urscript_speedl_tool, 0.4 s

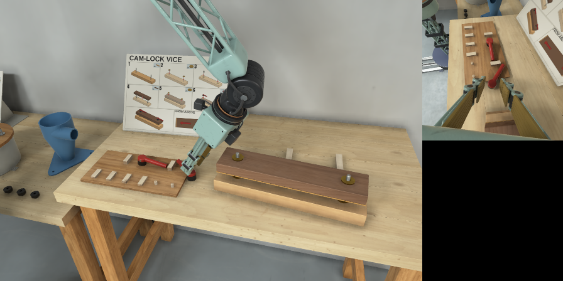R -79 601 799, -44 86 27, 56 3 83, 45. Camera 1490, -2 55 84, 100 4 0

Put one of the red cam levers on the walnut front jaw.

speedl(in_tool([-0.027, -0.003, 0.042, 0.01, 0.00, -0.02]), a=5)
rq_move(189)
